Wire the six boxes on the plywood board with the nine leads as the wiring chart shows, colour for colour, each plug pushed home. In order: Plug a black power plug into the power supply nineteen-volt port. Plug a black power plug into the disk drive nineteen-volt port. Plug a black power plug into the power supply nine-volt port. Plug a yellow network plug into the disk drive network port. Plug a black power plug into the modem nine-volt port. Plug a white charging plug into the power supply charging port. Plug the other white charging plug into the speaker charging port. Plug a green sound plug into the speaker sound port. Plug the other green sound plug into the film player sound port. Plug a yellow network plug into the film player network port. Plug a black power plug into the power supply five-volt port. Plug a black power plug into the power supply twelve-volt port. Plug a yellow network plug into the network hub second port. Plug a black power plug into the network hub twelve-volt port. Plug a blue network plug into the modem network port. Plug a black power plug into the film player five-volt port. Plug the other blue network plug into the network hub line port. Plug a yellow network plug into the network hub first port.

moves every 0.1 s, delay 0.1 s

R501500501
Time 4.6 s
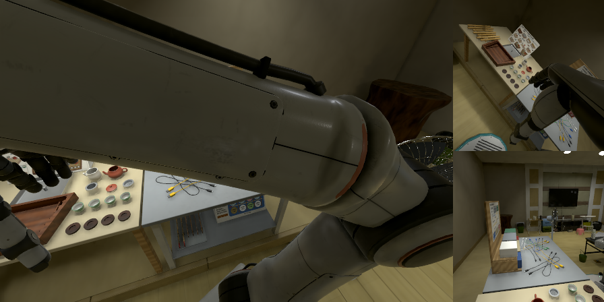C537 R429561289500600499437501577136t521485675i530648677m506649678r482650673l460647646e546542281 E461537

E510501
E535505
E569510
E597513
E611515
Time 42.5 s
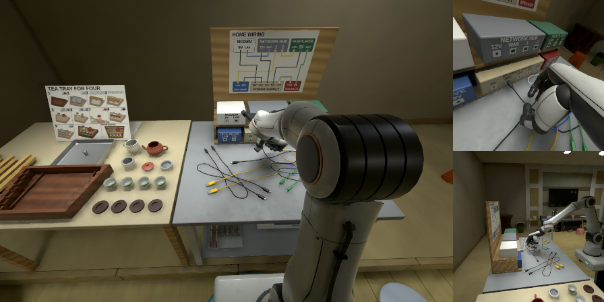C542 R546646417481595523578500563007t524546654i525588657m509561605r486557594l469556584e539537285 E498542

R496494484500482501500
R495495485500483501500
R492495487500484501500
R489495490500485501500
R488495493500486501500
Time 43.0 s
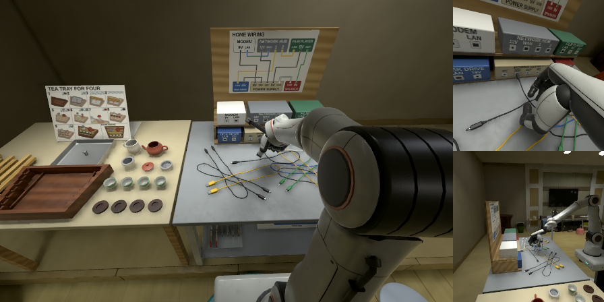C542 R542644409475595517556500583007t524546654i525588657m509561605r486557594l469556584e540535278 E498542

R485497496500485500500
R483497498500485500500
R480498501499484501500
R477499503499482502500
R476503504500482502500
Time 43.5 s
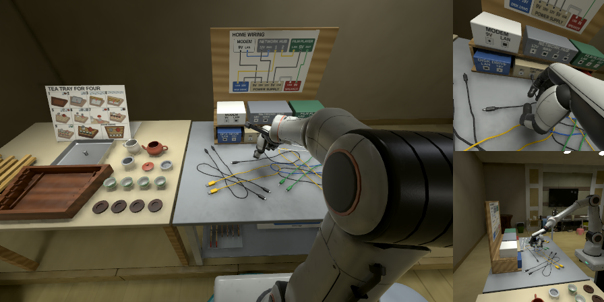C542 R534642407472596509530500595007t524546654i525588657m509561605r486557594l469556584e541535277 E498542

R477508504500481502500
R480515503499481502500
R486520502500482502500
R492518501500485502500
R496510500
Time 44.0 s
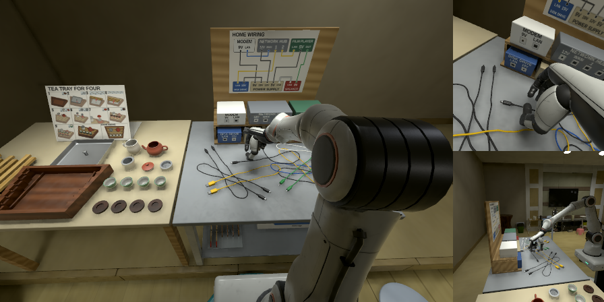C542 R523650408471596497492500600007t524546654i525588657m509561605r486557594l469556584e542538289 E498542

hold
hold
hold
hold
hold
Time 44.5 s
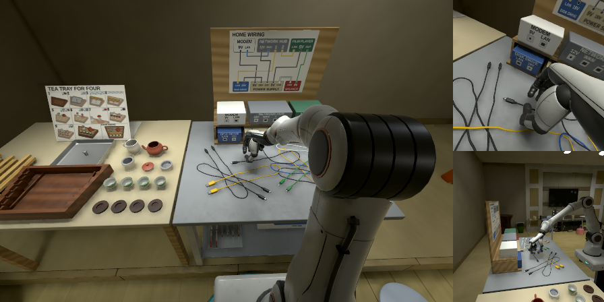C542 R522651408469595496489500599007t524546654i525588657m509561605r486557594l469556584e542539290 E498542

R500499500
hold
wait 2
R492504498
R484509497
R479514497
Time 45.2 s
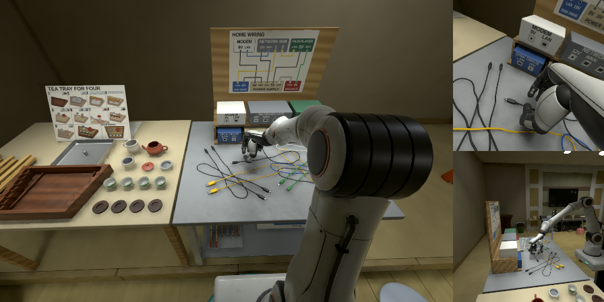C542 R520653408469595496489501599007t524546654i525588657m509561605r486557594l469556584e542539291 E498542

R481515498501501500500
R485516498
R492514498
R496513498
R499510499
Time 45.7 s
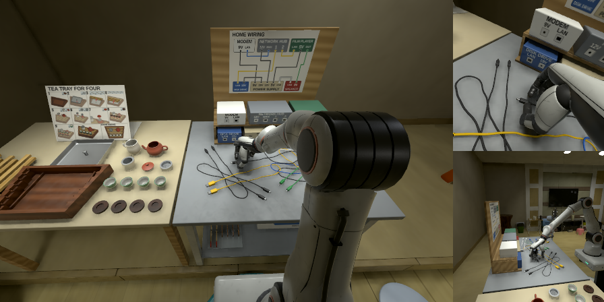C542 R512661407469595497490500599007t524546654i525588657m509561605r486557594l469556584e540540294 E498542

R500505499500501500500
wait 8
Ri500500499
hold
hold
Rt500502500i500498500
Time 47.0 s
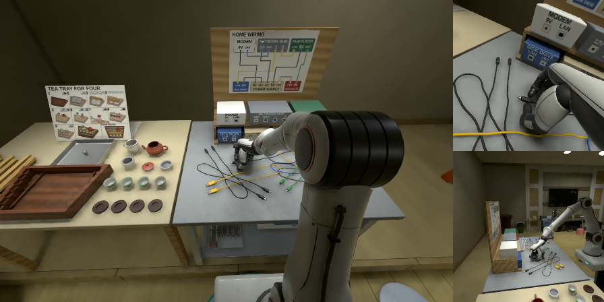C542 R512663407469595497491500600007t524546654i525588656m509561605r486557594l469556584e540541295 E498542

R500500500t500504501i500496501
hold
Rt500503500i500495500
Rt500503500i501495500
Ri501495500
Rt500498500i500499500
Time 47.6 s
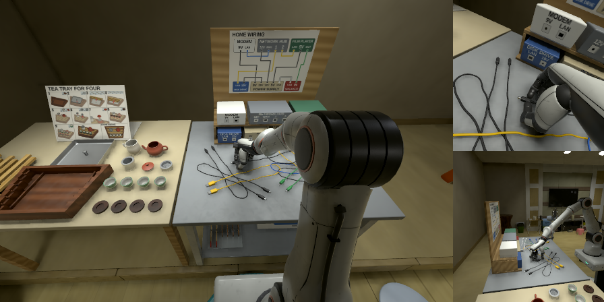C542 R512663408469595497491500600000t524551654i526582657m509561605r486557594l469556584e540541295 E498542

Rt500500499i500499499m500501499r500500499l501500499
Rt500503498i500497497m500500496r500500496l501501496
R501499499t501504498i501496498m500500495
R501493499t501506498i501495498m500500495r500500496l501501496
R501487499t501504499m500500495r500500496l501501497
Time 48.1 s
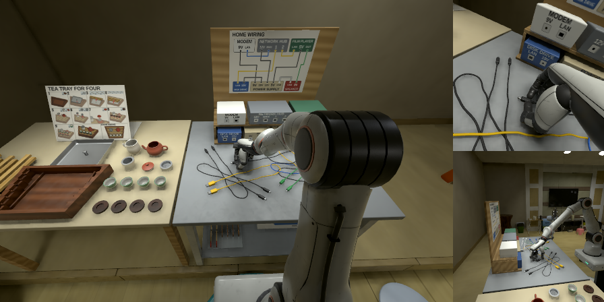C542 R512663407469595497490500600000t525551653i526581656m509562601r486557590l470556581e540540295 E498542

R500483499498504500500t500503499i500497499m500500496r500500496l501501497
R500482500496509500500t500502500i500498499m500500496r500501496l500501497
R500484500495512500500m500500496r500501496l500501497
R500487499495513500500t500503499i500497499m500500496r499501496l500501497
R500488499494514500500t501504498i501496498m500501496r499501496l500501497
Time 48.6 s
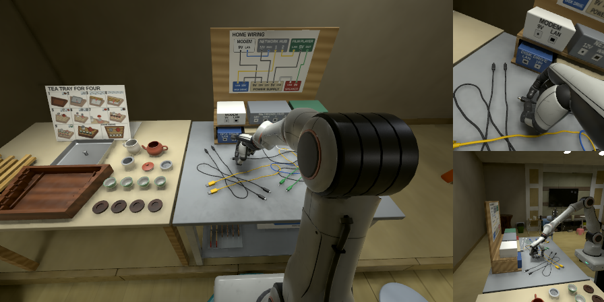C542 R512656407468595495505506600000t524551654i526581656m509562594r486558584l470558576e539538289 E498542

R500487499494515501500t501505498i501495498m500501497
R500486499494516501500t501506498i501494497m500501497r500502498
R501486498494517501500m500501498r500502498l500500499
R500486497495517501500t501507498i501493497
R500485497495517501500
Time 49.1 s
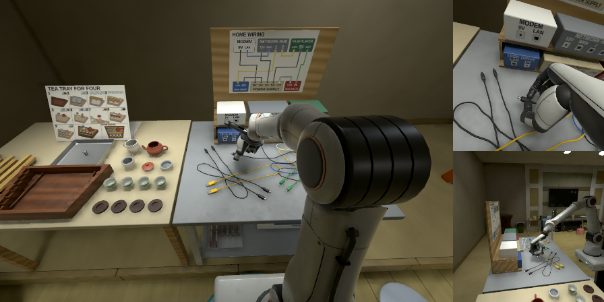C542 R512649407464593495534518592000t525552654i526580656m509563589r486560580l469559573e537537285 E498542

R500486494496517501500
R501488491497518501500
R500493492498518501500
R499501498498518501500
R499507504498519500500
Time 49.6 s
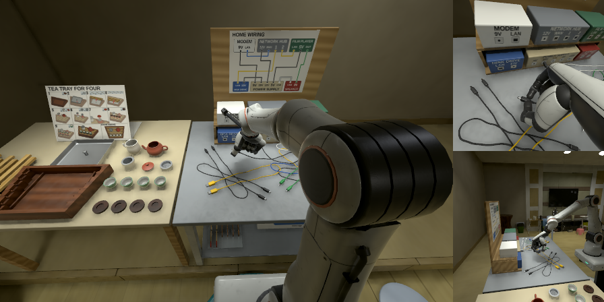C542 R512643405461592503562524575000t525552654i526580656m509564589r486560580l469559572e536536282 E498542

R499508508499519499500
R498507510501518498500
R498507510502518497500
R498507510502518497500
R498507509502518496500
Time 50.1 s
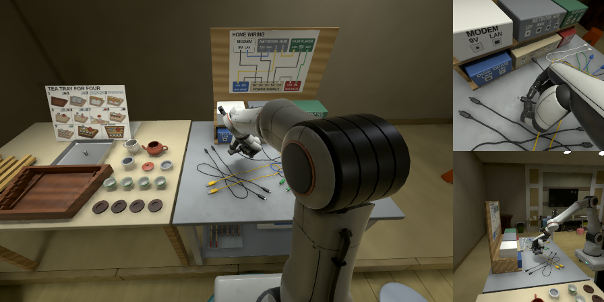C542 R512648410467593517585521549000t525552654i526580657m509564589r486560580l469559572e531539290 E498542

R497506510502518495500
R497506510502517494500
R497506510501517494500
R497506510501517493500
R497506510501517493500
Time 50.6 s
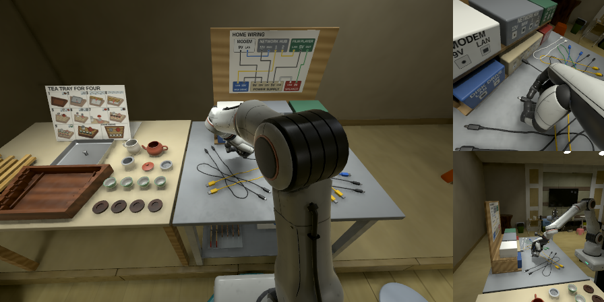C542 R511651417484595528598511519000t525552654i526580657m509564589r486560580l469559572e523545302 E498542

R497507510500517492500
R498507511500515493500
R499508513500509496500
R500506511500504498500
R500503505
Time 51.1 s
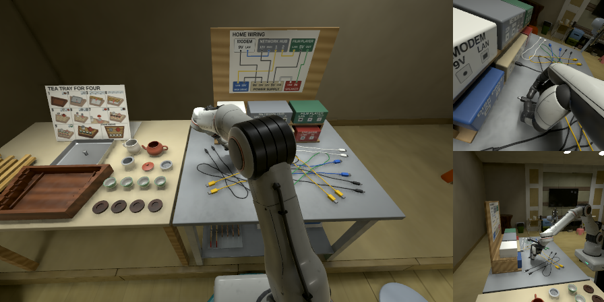C542 R511655423502595531600500494000t525552654i526580657m509564589r486560580l469559572e516556314 E498542

R500500500t500505498i501494497r500501499
Rt500503499i501496499
Rt500502499i500497499m500500501r499500500
Rm500500502r500499502l501500501
Ri501496498l501499502
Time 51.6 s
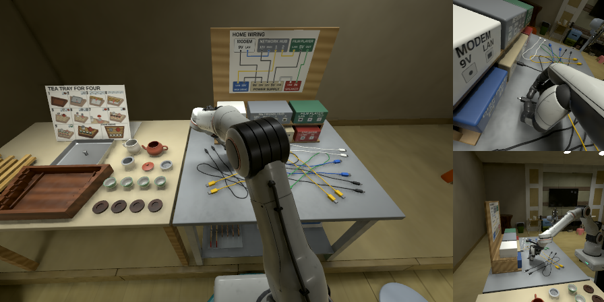C542 R511655424502595531600500494000t524552654i526581657m509564590r486561580l469559572e515556315 E498542

R502499499m500500502
hold
hold
hold
hold
